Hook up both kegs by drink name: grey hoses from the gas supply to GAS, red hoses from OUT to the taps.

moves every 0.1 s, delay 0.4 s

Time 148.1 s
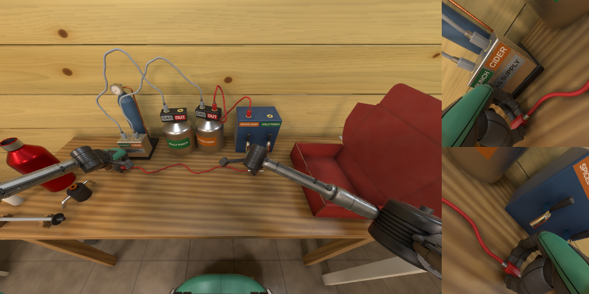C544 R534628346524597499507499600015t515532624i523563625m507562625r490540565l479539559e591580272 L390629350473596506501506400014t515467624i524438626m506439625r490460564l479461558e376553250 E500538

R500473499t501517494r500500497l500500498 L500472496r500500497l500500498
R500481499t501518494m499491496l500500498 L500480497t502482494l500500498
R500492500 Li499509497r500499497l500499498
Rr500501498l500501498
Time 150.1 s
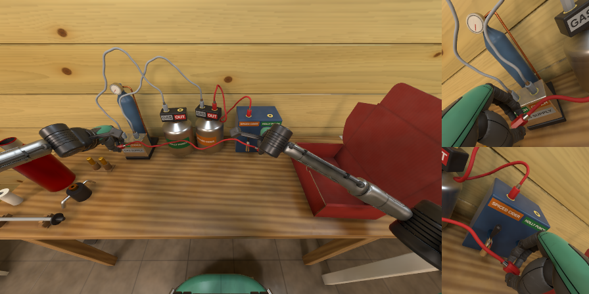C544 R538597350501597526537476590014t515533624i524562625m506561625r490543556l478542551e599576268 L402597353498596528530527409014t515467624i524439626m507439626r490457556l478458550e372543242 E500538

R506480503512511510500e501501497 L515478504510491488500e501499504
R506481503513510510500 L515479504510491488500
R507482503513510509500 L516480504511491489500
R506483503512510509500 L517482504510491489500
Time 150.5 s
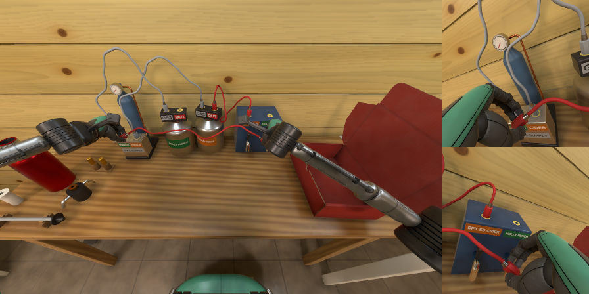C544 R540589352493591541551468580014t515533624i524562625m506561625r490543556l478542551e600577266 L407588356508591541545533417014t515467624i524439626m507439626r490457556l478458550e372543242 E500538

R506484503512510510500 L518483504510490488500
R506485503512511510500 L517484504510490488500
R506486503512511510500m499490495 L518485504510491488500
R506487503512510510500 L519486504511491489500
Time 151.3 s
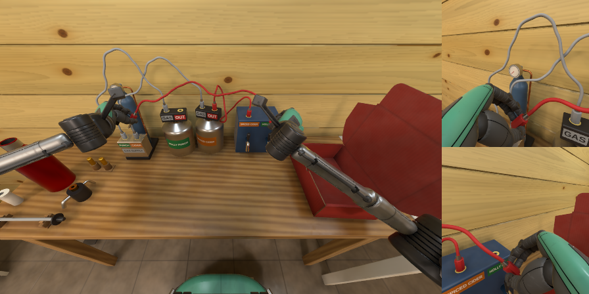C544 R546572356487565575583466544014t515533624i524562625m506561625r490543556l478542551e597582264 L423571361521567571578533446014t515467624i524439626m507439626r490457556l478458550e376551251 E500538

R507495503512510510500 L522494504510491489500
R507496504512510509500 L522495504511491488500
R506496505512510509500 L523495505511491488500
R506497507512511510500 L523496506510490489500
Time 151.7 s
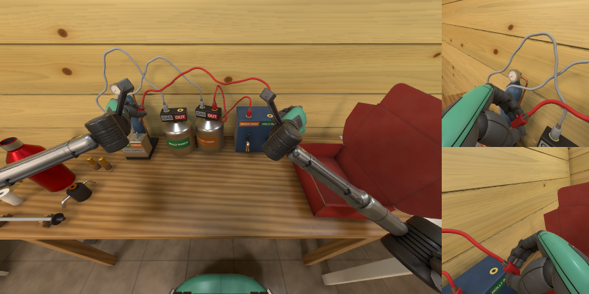C544 R549568357491550586593473525014t515533624i524562625m506561625r490543556l478542551e594584265 L432566363520552583589526463014t515467624i524439626m507439626r490457556l478458550e382558261 E500538

R506499509512510510500 L522498510510491489500
R505501512511509509500 L520501515509492489500e534522519
R504503514509508507500 L516504516507493491500e533523513
R503505515506506505500e482507503 L511506515505495494500e528521507
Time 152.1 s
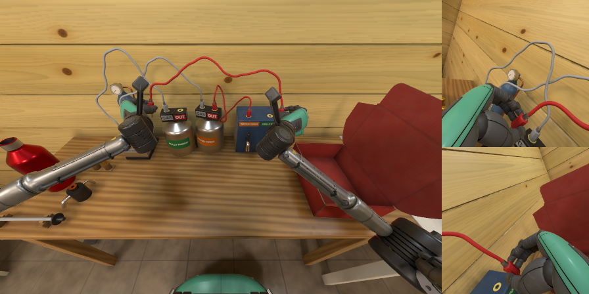C544 R552565360499533594598483507014t515533624i524562625m506561625r490543556l478542551e589587265 L441564365515536592597515478014t515467624i524439626m507439626r490457556l478458550e393567270 E500538

R501505511504503503500e485508499 L505505511e517514502
Re493505498
L500500500501500500500t504482494m499509495
hold
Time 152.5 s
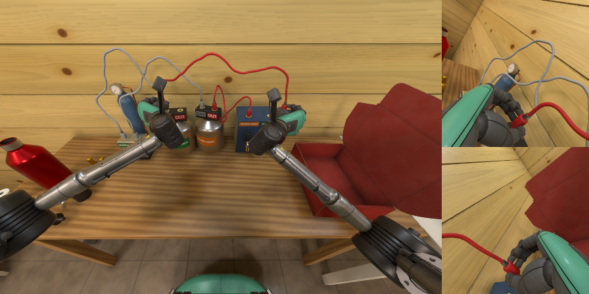C544 R555565365508519598600495493014t515533624i524561625m506561625r490543556l478542551e582590267 L449564371509523597600503491014t514467624i524439626m507439626r490457556l478458550e406576276 E500538

hold
hold
hold
hold
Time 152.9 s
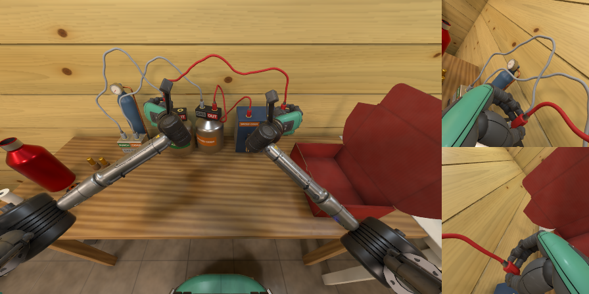C544 R555566367509517598600497491014t515533624i524561625m506561625r490543556l478542551e580591267 L450565373508521597600502492014t515467624i524439626m507439625r490457556l478458550e408578276 E500538

hold
R499500506 L503499505
R496502513 L506499511
R494504522 L510500518
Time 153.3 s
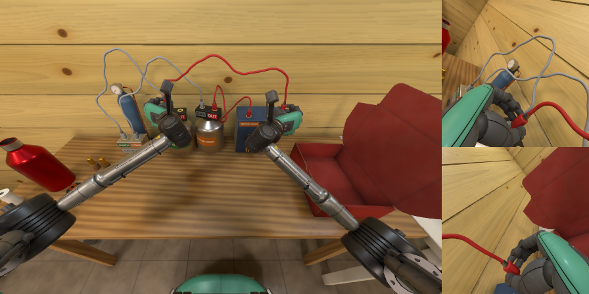C544 R555567367509517598600497491014t515533624i524561625m506561625r490543556l478542551e580591267 L450565373508521597600502492014t515467624i524439626m506439625r490457556l478458550e408578276 E500538

R492505527 L513501522
R492505526500500501500t502519494i498491497m500489495 L513502522
R493506521t502521492i498490496m500488494 L511503518501499500500t503481493i498510496
R496507512t502524491i498488496m499487494 L507505510t503478492i498511496m499510496
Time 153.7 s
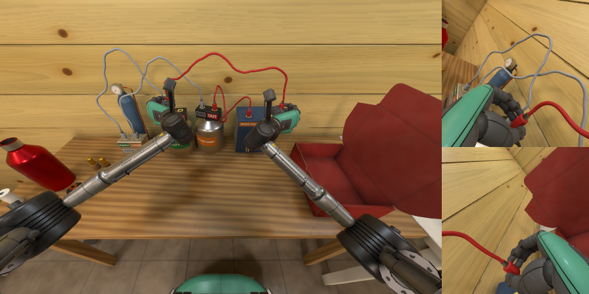C544 R554567371509517598600497491014t515533624i524561625m506561625r490543556l478542551e579590269 L451565377508521597600502492014t515467624i524439626m506439625r490457556l478458550e410578277 E500538

R498507505t502522492i499490497m499488494 L503507504500500500500t503480493i498510497m499509497e502499502
R499505501t502518494i499492498m499490496 Lt503482494i498509497m500508497
hold
Lm500509496
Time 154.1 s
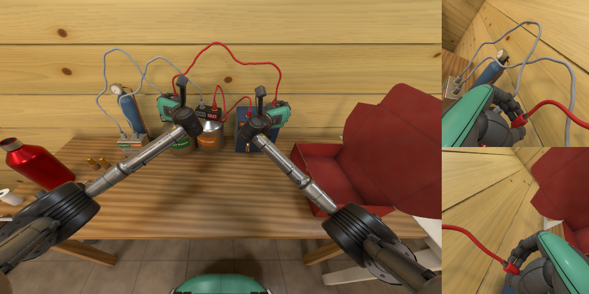C544 R551570382509517598600498491013t515533624i523561625m507561625r490543556l478542551e571588274 L457567385507520598600502493014t515467624i524439625m506439625r490457556l478458550e419577282 E500538

hold
hold
R500500499500500501500 L501501499498500500500
R500501499499500502500 L502503499497501500500
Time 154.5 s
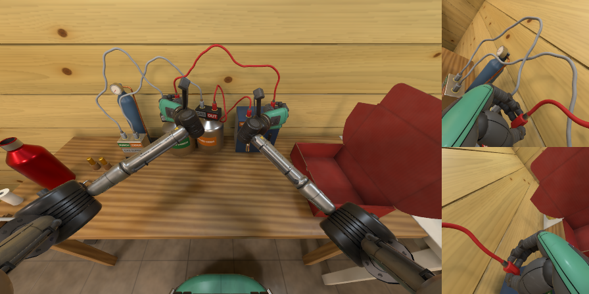C544 R551571382509517598600498491014t515533624i524561625m506561625r490543556l478542551e571588274 L457568386507520598600502492014t515467624i524439625m507439625r490457556l478458550e419577283 E500538

R500503499 L502504499
R501505499 L500505500
R500506499 L500506500
R500505500e502499500 L500506500
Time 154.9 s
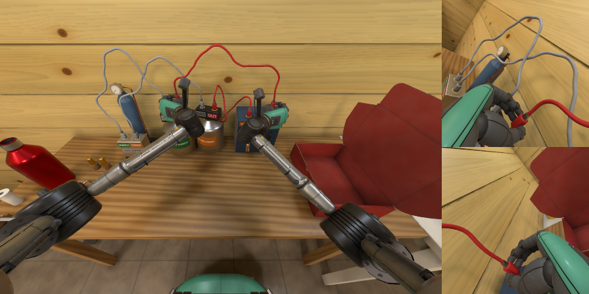C544 R550572382509518598600499491014t515533624i524561625m506561625r490543556l478542551e571589274 L457569385508523597600502492014t515467624i524439625m507439625r490457556l478458550e419577283 E500538

hold
Rt503519494m499488494 Lt503480493i498510497m499510496
Rt503518494m499489494 Lt504477491i498511496m499511495
Lt504475490i498513496m499512495
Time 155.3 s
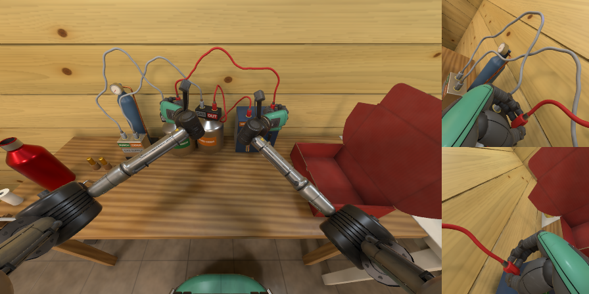C544 R551574382509518598600500491014t515533624i524561625m506561625r490543556l478542551e571589274 L457571385508523597600502492014t515467624i524439625m507439625r490457556l478458550e419578282 E500538

R500501499t503523491i498489496m499487493 L500501499t505471487i498515494m499514493
R500505499t504530487i498486494m499483491 L500504499t505469486i498516494m499516493
R501509500t504529488i498486495m499484492 L500508499t505472488i498515494m499515493
R501511500t503525491i498489496m500486494 L500510500t504477492i498512496m499512495
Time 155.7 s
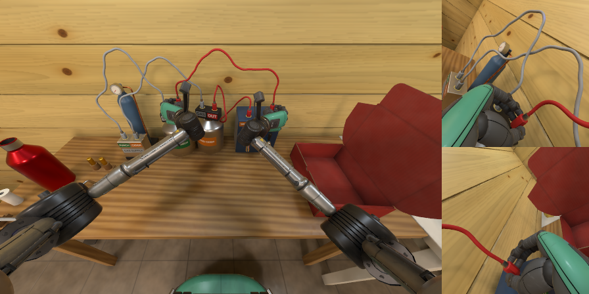C544 R551574382509518598600499491014t515533624i524561625m506561625r490543556l478542551e571589274 L457572386508523597600502491013t515467624i523439626m507439625r490457556l478458550e419578282 E500538

R500513500t503528489i497487495m500485493 L500512500t503476490m498513494
R500513501t502531487i497484494m500484492 L500512501t503472488i496514494m498514493
Rt500531486 Lt502470486i496517493m499515492
Rt498531486 Lt500469486m499516493
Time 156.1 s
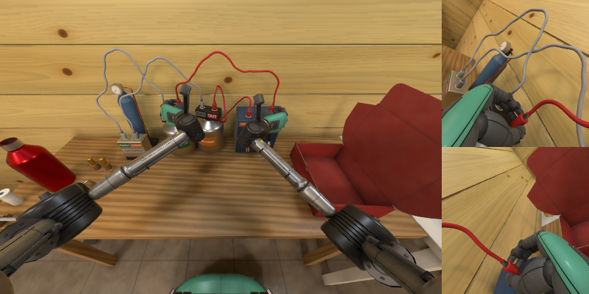C544 R551576382509517598600500491013t516533624i524561625m505560624r490543556l478542551e571589274 L457573385508522597600502491013t516467624i525439626m507439625r490457556l478458550e419579282 E500538

L501508502
Rt497531486 Lm499515493
R499509503 L501508503
R499509504 L502507504t498469485
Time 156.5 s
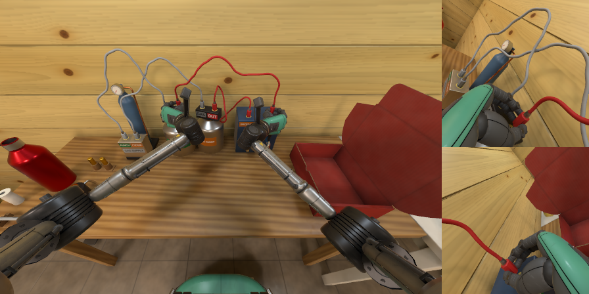C544 R551577382509516598600499491012t520534624i524562625m508560624r490543556l478542551e571590274 L457575386508522597600502491013t519466624i524439625m507439625r490457556l478458550e419579282 E500538

R499510505 L502508504
R499510505 L502509504
R499509504 Lt497470486
R499508503t497531486 L501506503
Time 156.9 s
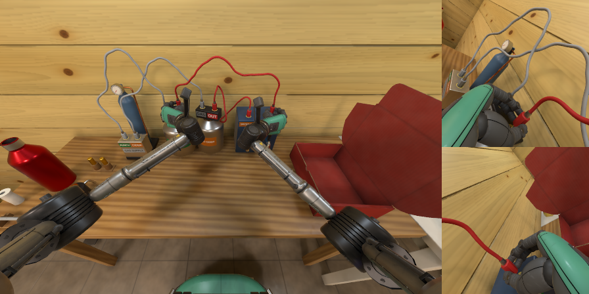C544 R551577382509516598600499491012t519534624i524562625m508560624r490543556l478542551e571590274 L457575386508522597600502491012t519466624i524439625m507439625r490457556l478458550e419579282 E500538

L501506503
hold
hold
R500504502t496527488i498486495m498486493 L500503502t497474489i497515495m499514494
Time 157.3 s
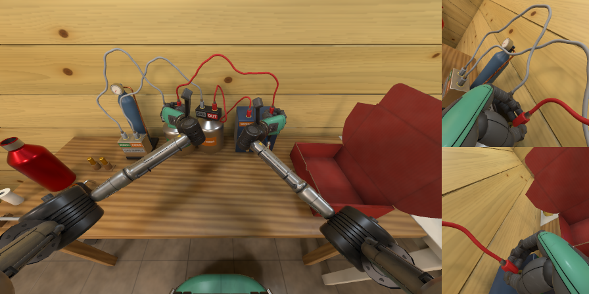C544 R551578383509517598600499491012t518534624i524561625m508560624r490543556l478542551e571590274 L457576386508522597600502491013t518466624i524439625m507439625r490457556l478458550e420580282 E500538

R500502500t498512496i499494498m499494497 L500500500t498489496i499506498m499506498
R500501500t501500500i500501500m501500500 L500499500t500501500i500499500m499500500
R500499500499500500500t501499500m500501500 L500498501499500500500m500499500
R500493501494501501500t500499500i500502500m500501500 L500492502495500501500t500501500i500498500m501498500e500492506
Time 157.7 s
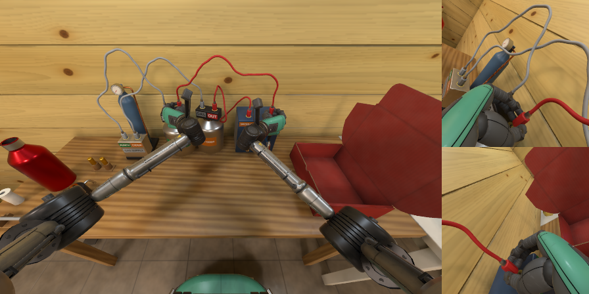C544 R551578383509517598600499491012t518534624i524561625m508560624r490543556l478542551e571590274 L457576386508522597600502492013t518466624i524439625m507439625r490457556l478458550e420580282 E500538

R500486502488501501500t500499500i500502500m500502500 L501485503490500501500t500501500i500498500m501498500
R500484502485500502500t500497500i500504500m500504500 L500484503488500501500t500503500i500496500m500496500
R500488501486500502500t500496500i500503500m500504500e497489512 L500488502488500501500t501503500i500497500
R500493501491500501500i500501500m500502500r500499501l500500501e499492509 L500494501492500501500t500503500m500499500r500501502l500501501
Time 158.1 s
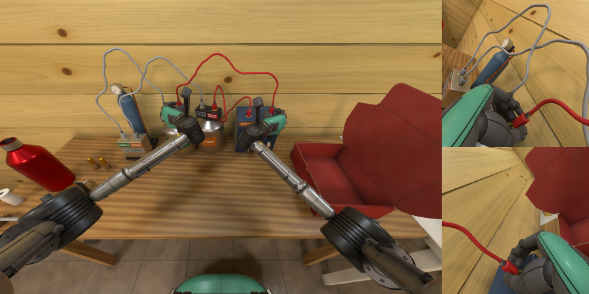C544 R551577382509521597600500491017t518531625i524563625m508562624r490543556l478542551e570590273 L457575385508526596600502491017t518469624i524437626m507437625r490457556l478458550e419579282 E500538

Rt498498500m499500501r500498504l500498503 L501497500t498502500r500502504l500501503
Rl501498505 Lm499501500r500501503l501502506
Rt498500500r500499507l501499503 Lm499500500r500501506l501501504
Rt498504500i500497500m499497500r500499507l501499506 Lt498497500i499504500m499503500r500501507l501502506
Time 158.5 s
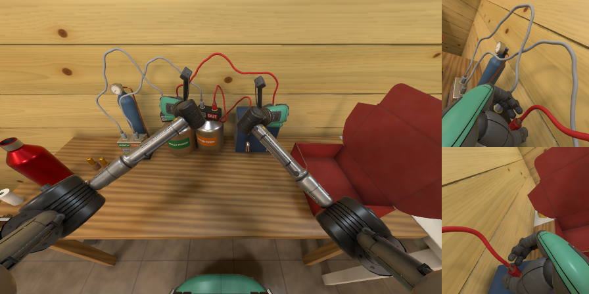C544 R551573382509538592600500491024t518528625i524567625m508566624r490543556l478542551e569587277 L457570386507540592600502491023t518471624i524433626m507433625r490457556l478458550e421575285 E500538

Rt499506500i500494500m500495500 Lt499495500i499506500m500505500
Rt499506500m500495500 L500501500i500506500m500505500
Rt500506500i499494500m500495500 Lt500496500i500506500m500501500
Rt500501500i500494500m500500499 Lt500496500i500506500
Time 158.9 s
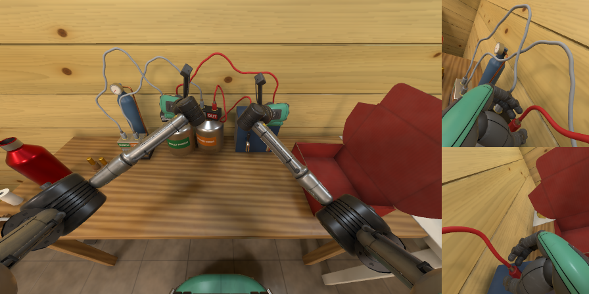C544 R551573382509539592600500491024t516527625i524566626m507566625r490541562l478540555e569586278 L457570386507541591600502491024t516473624i524433626m506434625r490459562l478460556e421574285 E500538

Ri500494500m500500499 Lt500501500i500507500
Rt500500499i500494500 Li500507500
Rt500507498i499498499m500497499 Lt500497499i500503499m500502499
Rt501514496i498495497m499494498r500500498l500500498 Lt500489497i499505497m500505498r500500498l500499499
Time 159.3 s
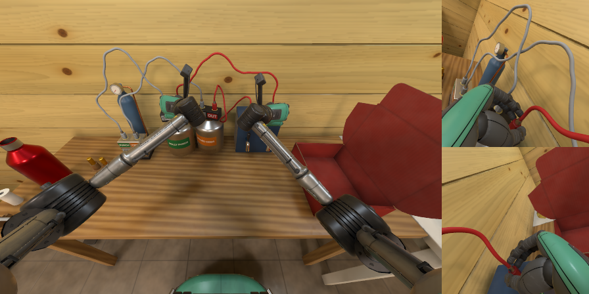C544 R551573382509539592600500491013t515532625i524558626m507562626r490540566l479539559e569586278 L457570386507541591600502491014t515468625i524442626m506437626r490460566l479461560e421575285 E500538

Rt501520494i498492496m499492497r500500497 L500500500t501483495i498507496m500508497r500500497l501500497
Rt501520494m499492497l501500497 Lt501482494i498508496m499509497
Rr500500497 Lr500500497l501499497
Rm500492497r500500497l501501498 Lt499491497i499505498m500505498r500500497l501499497
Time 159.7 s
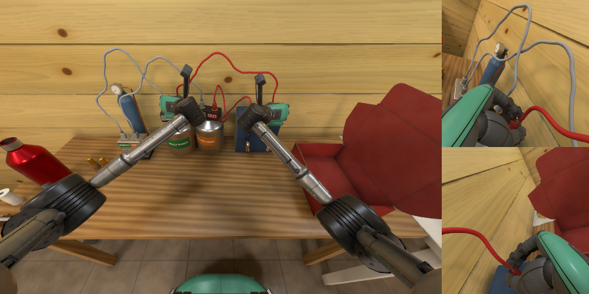C544 R551573382509539592600500491011t516533625i524556626m507562625r490540565l478539559e569586278 L457570386507541591600502491011t516467624i524446626m506437625r490460565l479461559e421575285 E500538

Rl501501498 Lt499489496m500506497
R501502500i498491497r500500497l500500498 L500501500t499487496i498506498m500507497r500499497l500500498
R501506500l500500498 L500505500t499491497i498505498m500505498l500500498
R501511500 L500510500r500499497l500500498
